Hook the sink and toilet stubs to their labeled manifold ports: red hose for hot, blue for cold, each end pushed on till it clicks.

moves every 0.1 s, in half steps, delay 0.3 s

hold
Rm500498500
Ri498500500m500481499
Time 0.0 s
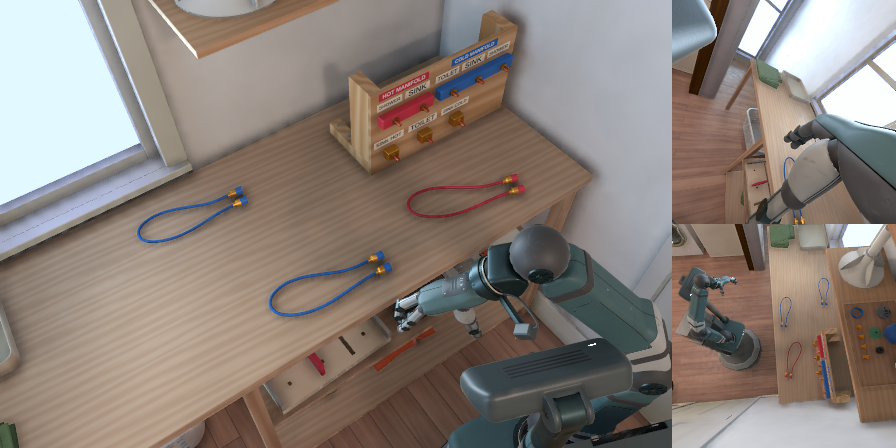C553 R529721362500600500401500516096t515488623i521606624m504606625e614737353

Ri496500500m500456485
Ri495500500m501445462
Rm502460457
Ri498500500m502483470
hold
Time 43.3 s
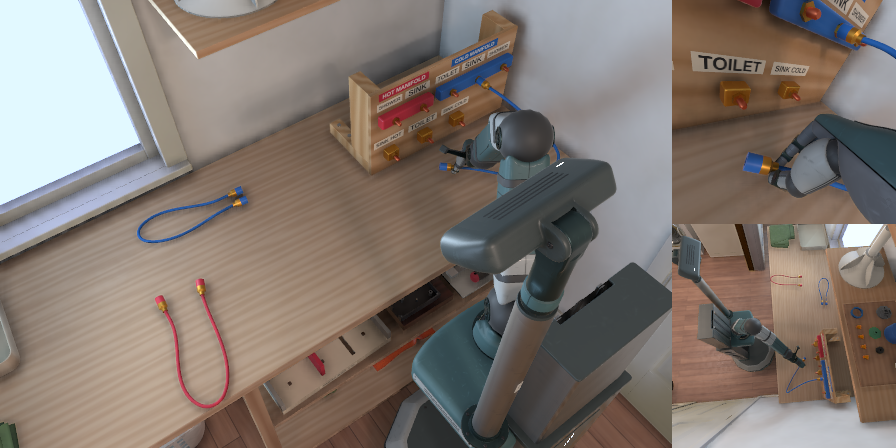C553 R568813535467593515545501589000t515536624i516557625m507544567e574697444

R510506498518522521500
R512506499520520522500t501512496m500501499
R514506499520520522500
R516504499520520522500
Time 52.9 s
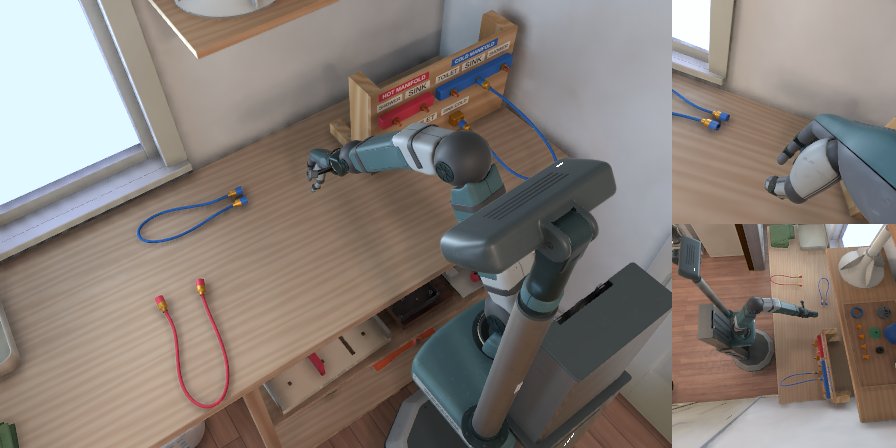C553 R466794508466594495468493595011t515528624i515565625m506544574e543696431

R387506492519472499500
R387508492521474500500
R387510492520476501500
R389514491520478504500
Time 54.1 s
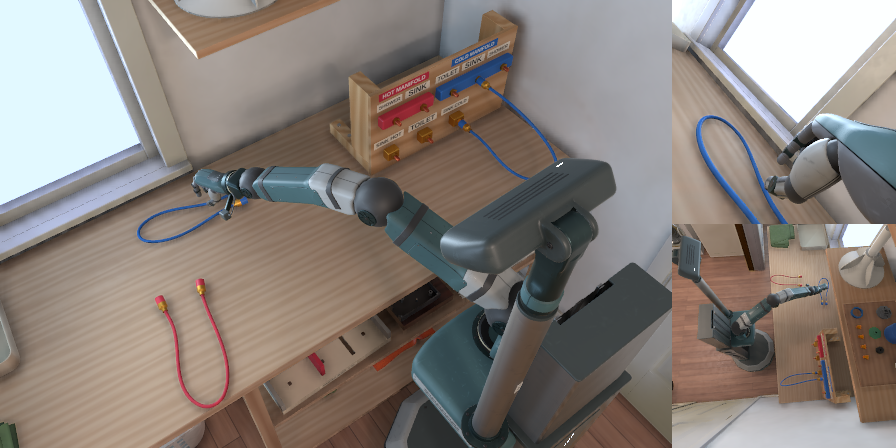C553 R392802504463591520425458551011t515528624i515565625m506544574e505740438

R489524499
R497512501
R500504500500500500500
hold
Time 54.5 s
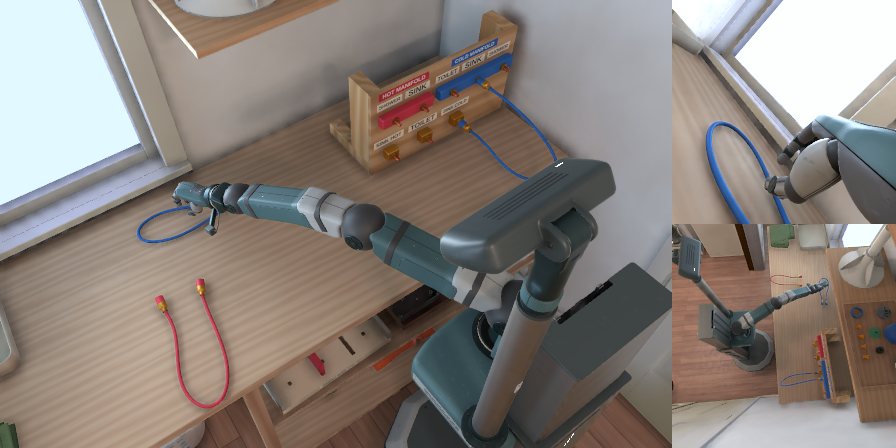C553 R382809504459588524424452544011t515528624i515565625m506544574e501753438

hold
R501516503
R500532504
R500532504
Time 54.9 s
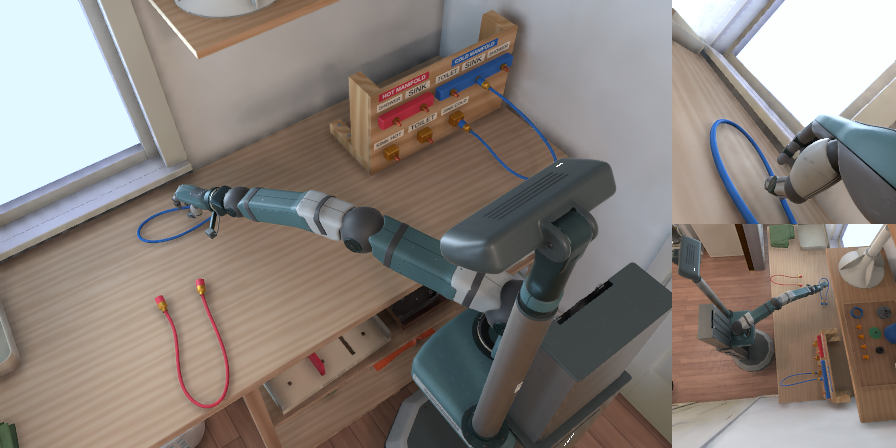C553 R382810503458588524424452544011t515528624i515565625m506544574e501754438

R498522499
R491510486502498501500
R482504470500496500500
R477504449500494500500
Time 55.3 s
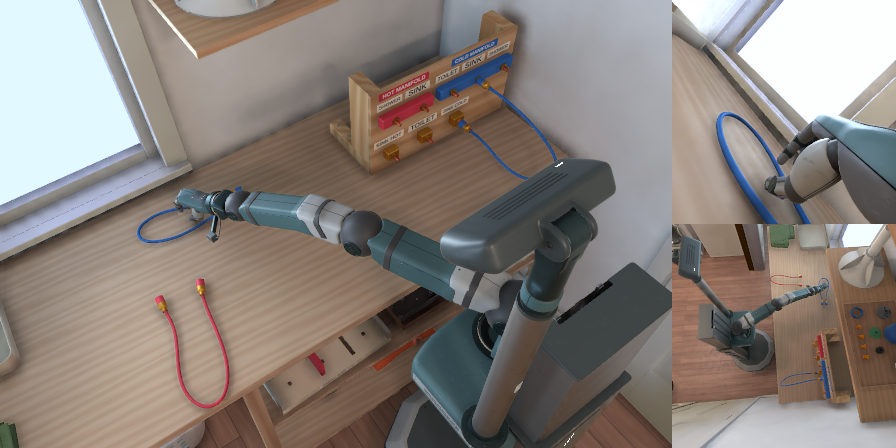C553 R382816504458588524424452544011t515528624i515565625m506544574e500759439

R483502434498492499500
R512502430498492495500
R550502436496496491500t501497501
R578500451494500490500
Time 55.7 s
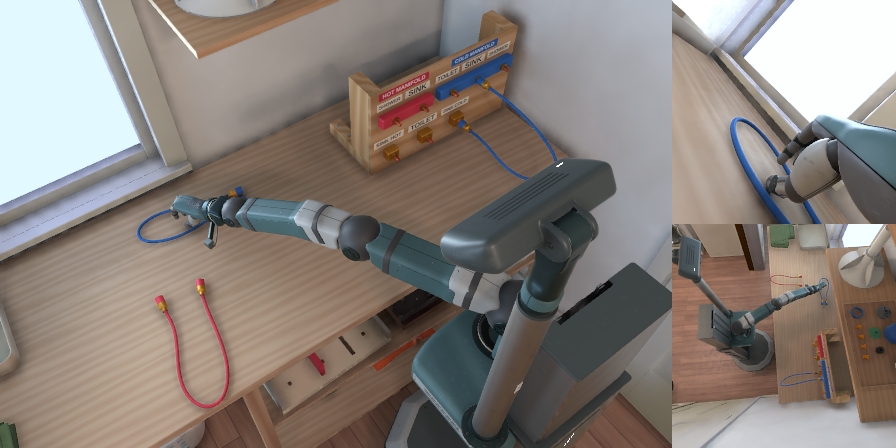C553 R378817496457587523423451541008t515531624i515565625m506544574e499757435

R592502471495502488500t501496501
R596502485493504487500t500496501
R599502493493506487500
R600502498494506490500t499495501
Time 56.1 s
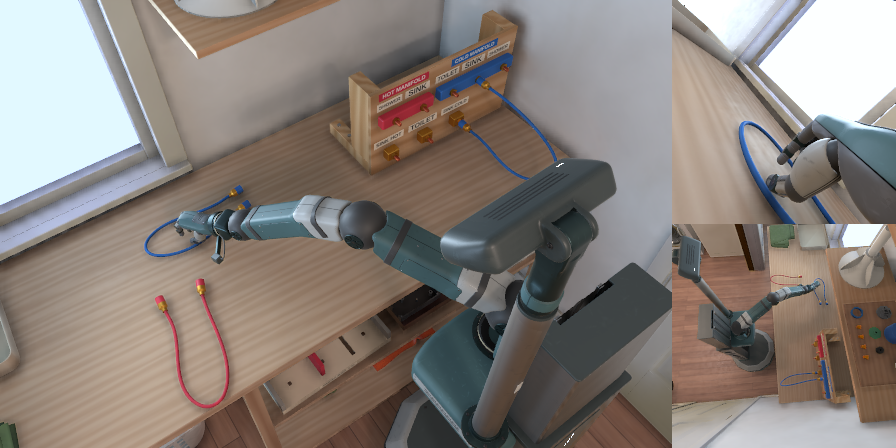C553 R390817484461590519419457540009t516531624i515565625m506544574e504734431

R600504503497508494500
R599504505498508495500
R600504507498510495500
R602504508496510495500
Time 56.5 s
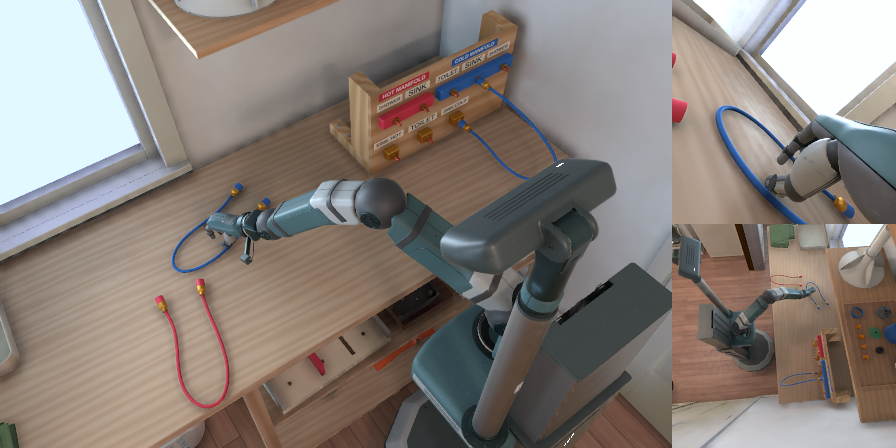C553 R409817482468593518418464545009t516530624i515565625m506544574e510722431

R601504510497510496500t498495500
R602504513498512495500
R601502515498512495500
R601502515497514496500t498495501
